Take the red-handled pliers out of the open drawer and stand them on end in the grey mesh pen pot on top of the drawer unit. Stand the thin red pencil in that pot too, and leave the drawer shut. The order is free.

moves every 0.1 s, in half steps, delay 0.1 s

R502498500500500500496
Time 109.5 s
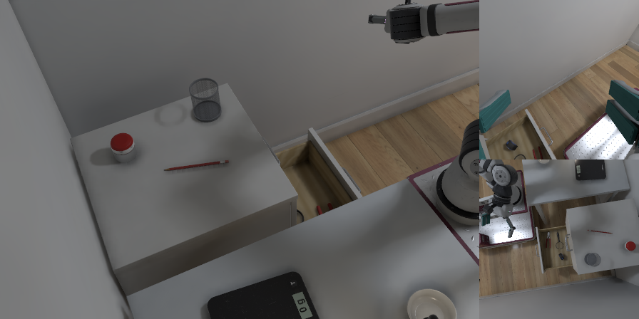C551 R584718529519559578597498477120e649657445

R500510502497502505500
R497530503493504511488
R492554506489508518500
R488574507485512525491
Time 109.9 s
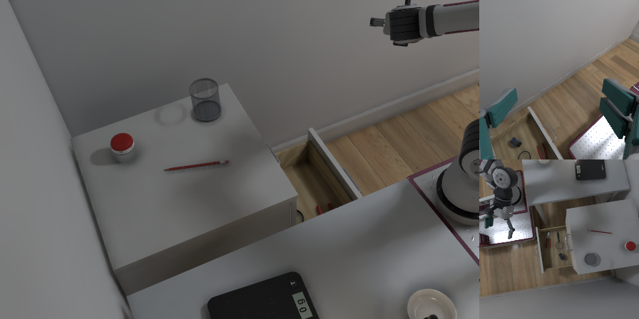C551 R584723529518562576597503475107e648657445

R487584509483514529500
R488586507483516529491
R486586507483516529500
R484588506481516528489
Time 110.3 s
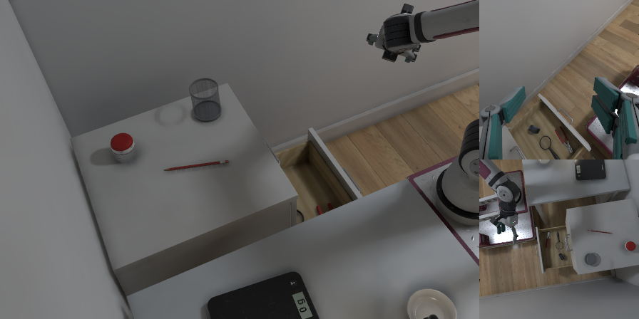C551 R581742531512574566591519462090e640655449

R484588504481518528500
R483588504483520527488
R483590504483520527500
R483590502482520524486
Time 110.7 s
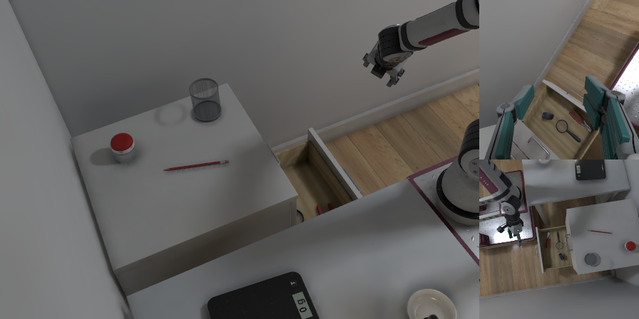C551 R576763532505584554579530446068e627654455

R481592501482522524500
R482592500483522525484
R480592497484522523500
R478594497484524523485
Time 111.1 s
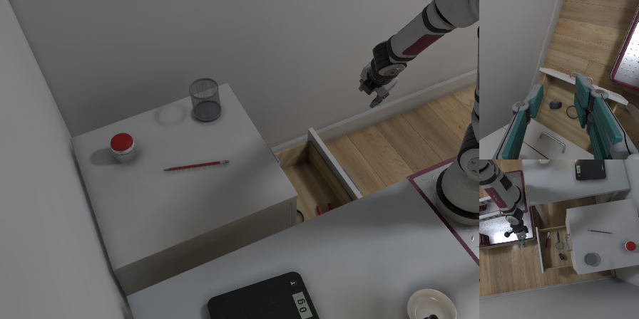C551 R572784532497591542561535429041e609656465

R481588493486522521500
R484572490487518517500
R486558490490516514500
R488562491490520514500
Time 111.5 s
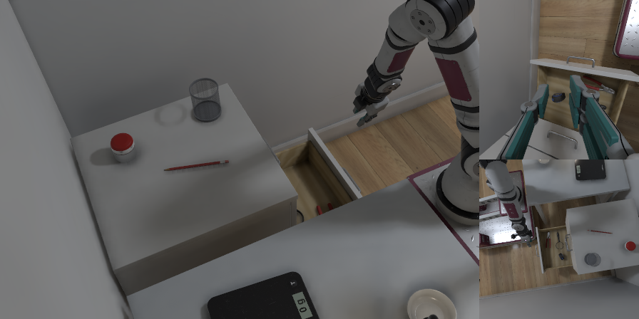C551 R568802530490594534543534417029e583664471

R483580485490524516500
R482592481489526520500
R484594475489528520500
R487594470489530520500
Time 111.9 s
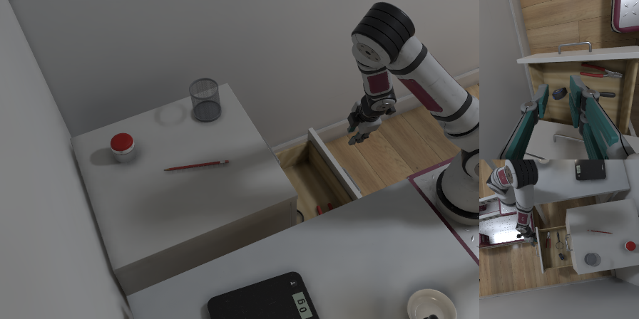C551 R564821527484594529522532408029e559681474

R490594467490530522500
R493594461490530522500
R498592458491528520500
R501588455491528520500
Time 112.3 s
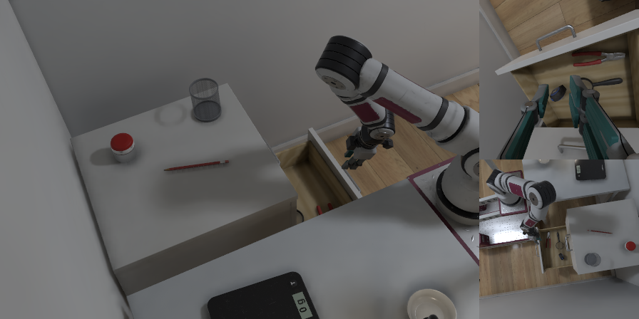C551 R562842519476593527496527404029e542704480

R503582453488528522500
R504570458489524520500
R504556468492518515500
R503534478496510509500
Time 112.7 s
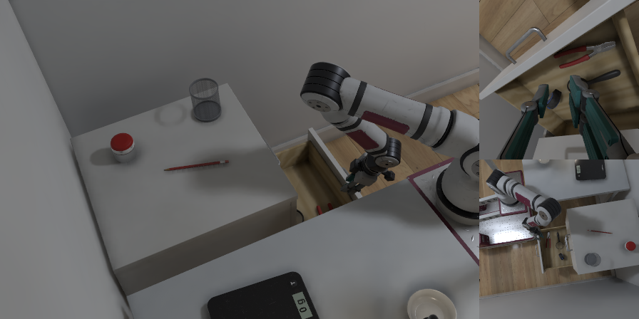C551 R562859510468591526473518405029e534728487

hold
hold
hold
R502498499
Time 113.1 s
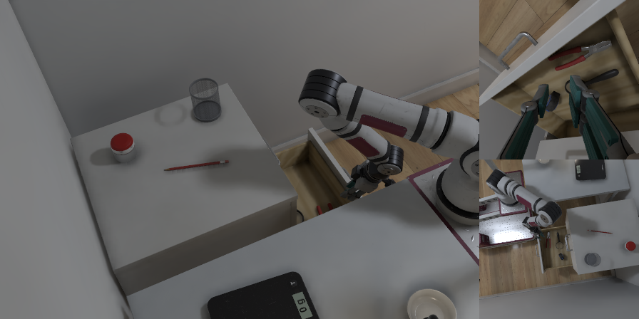C551 R562862509467591526470516406029e533735488

R498502501498504500500
R491510504496510501500
R484518506492518500500
R477528511488526499500
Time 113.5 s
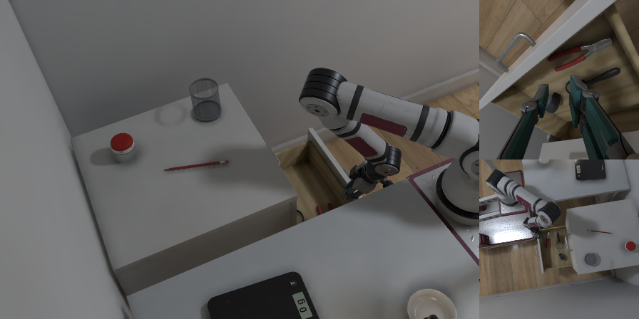C551 R561865509468591526465514407029e534735489

R472532512488530499500
R470536511488530499500
R470536511488530499500
R470534513488532497500
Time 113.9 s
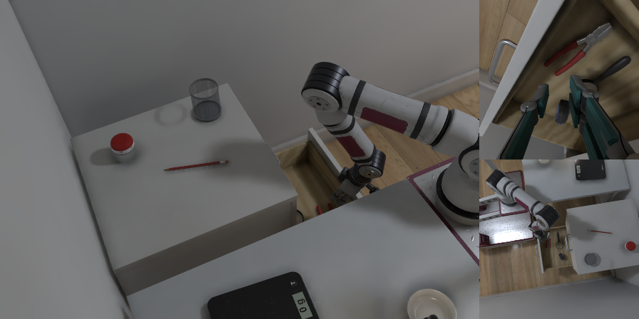C551 R555873512474594524445506416029e536735494

R470534511488534497500
R475534510490532498500
R479532509490532498500
R480528507492534498500
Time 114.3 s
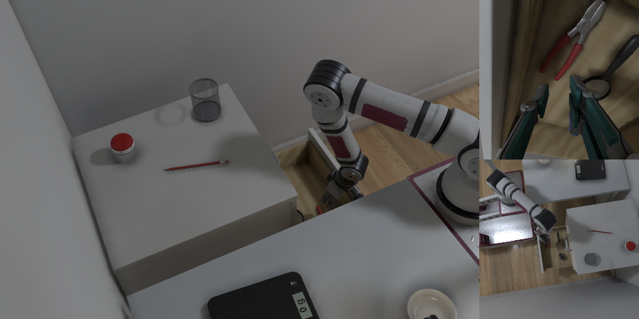C551 R549882514482596522426501432029e537737498

R484524506492534498500
R488522505492532498500
R488522505492532498500
R491520504494534499500
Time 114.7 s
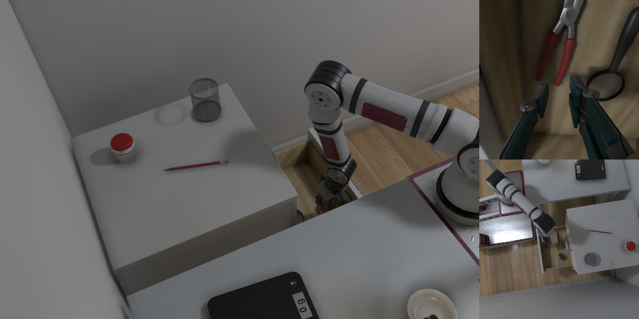C551 R545888516489597520411499454029e538741501

R493522504494534499500
R493524502495530497500
R493528502497524497500
R498534501498514500500
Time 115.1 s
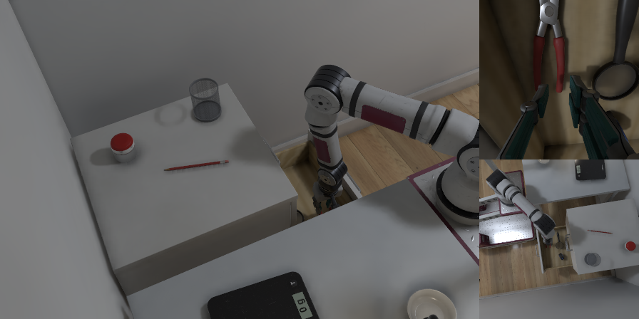C551 R543894516496598517403500476029e539745503

R500530500500506500500
R500514498500502500500
R500498500
hold
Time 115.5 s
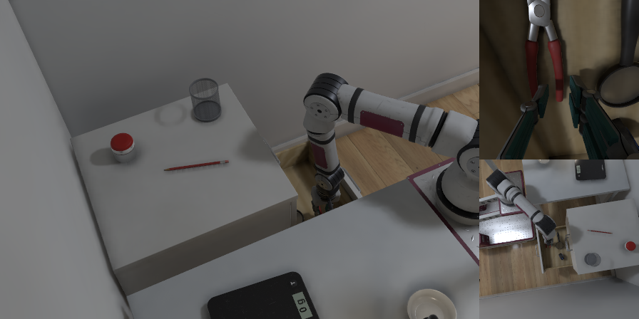C551 R543900516497598517402500481029e538752502

hold
hold
hold
R502494500
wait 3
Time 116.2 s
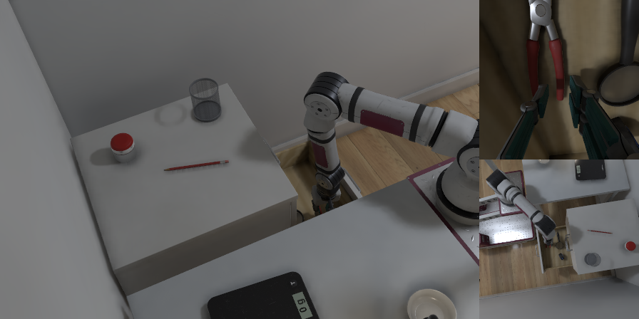C551 R543899517497598517402500481029e538751502

R500498500
R500502500
R500506502
R501506504
R501506504
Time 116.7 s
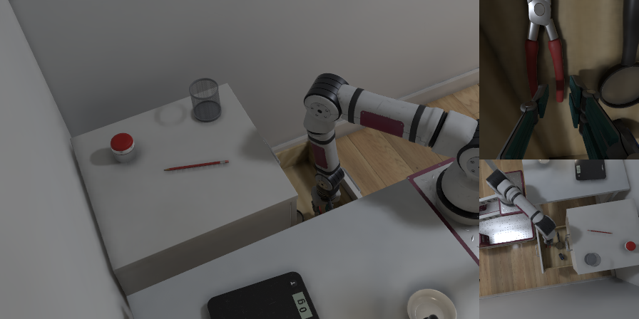C551 R543901517497598517402500481029e538752502

R500508502
R500508500
R502508499
R500506500
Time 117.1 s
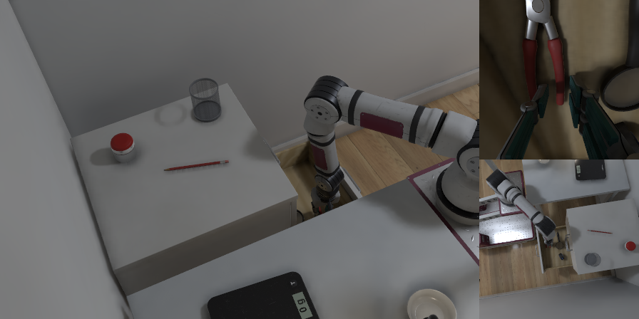C551 R543903517497598517402500481029e539755503

R500506500
R500506500
R500508500
R500508500
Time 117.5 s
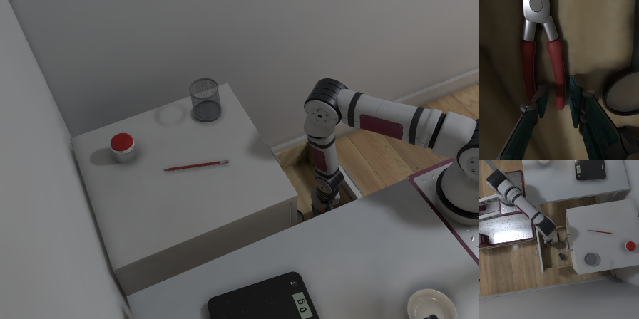C551 R543905517497598517402500481029e539757503

R500496500
R502496499
hold
hold
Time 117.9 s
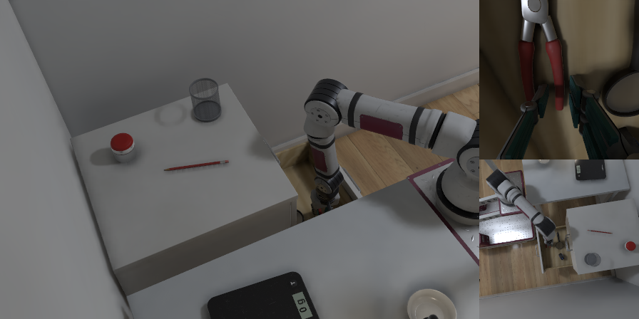C551 R543905517497598517402500481029e539757503

hold
hold
R502496500
hold
R502496500500500500472
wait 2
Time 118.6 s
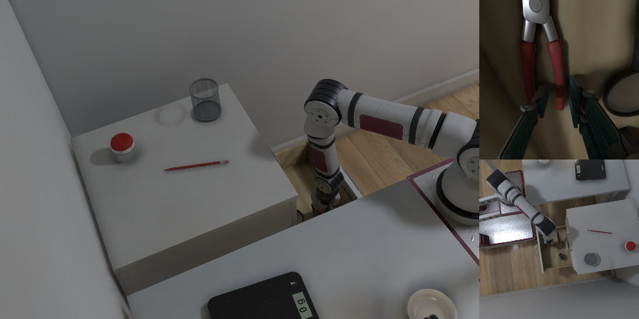C551 R543905517497598517402500481027e539757503

hold
R500496500
hold
hold
R499474504
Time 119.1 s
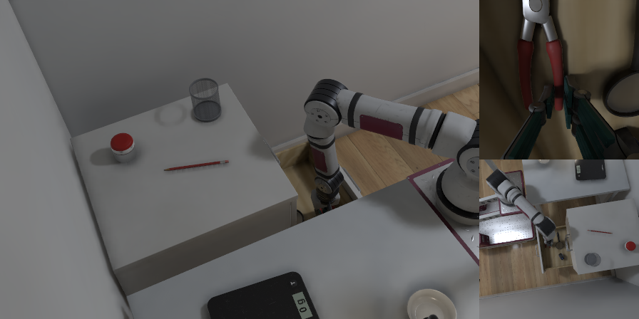C551 R543905517497598517402500481013e539757503

R498452508
R495436511
R496428509
R498414510
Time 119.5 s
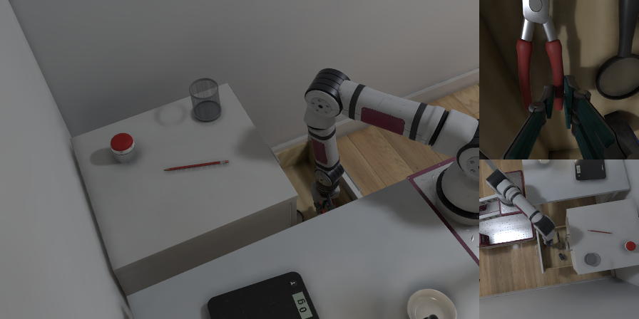C551 R542895519496598517402500481013e539749504

R498402510
R495394511
R495390511500498500500
R495388511501496502500
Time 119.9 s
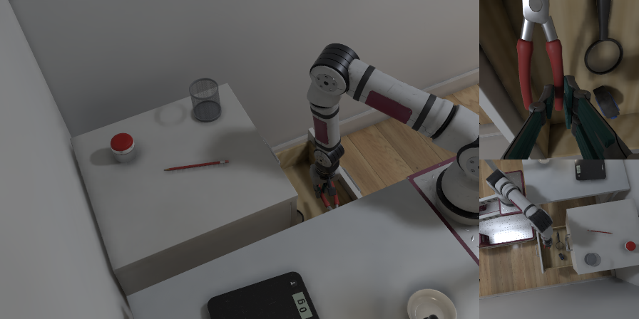C551 R541874521496598517402500481013e542729503

R494390509503492505500
R487390509506484510500
R483392510509478513500
R479392511511474513500
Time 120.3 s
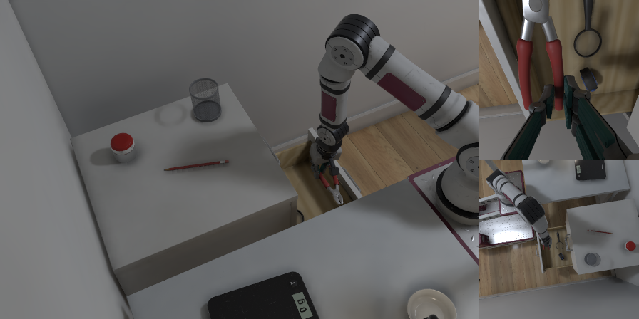C551 R539851523489597520404495471013e550706499

R477392511511472513500
R474392512512474511500
R472394512512474509500
R468394513512472509500
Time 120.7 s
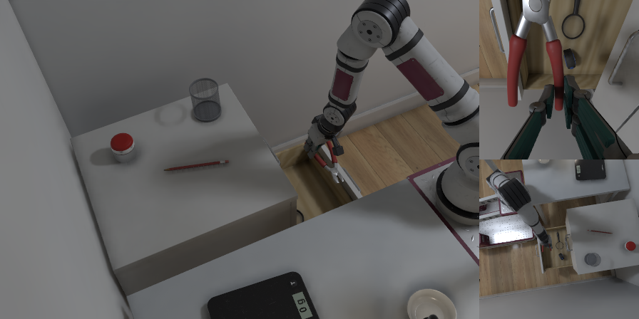C551 R533827526475594525413490452013e562687494

R467396515511472507500
R465396516511472507500
R465396518513472507500
R463396516512472509500
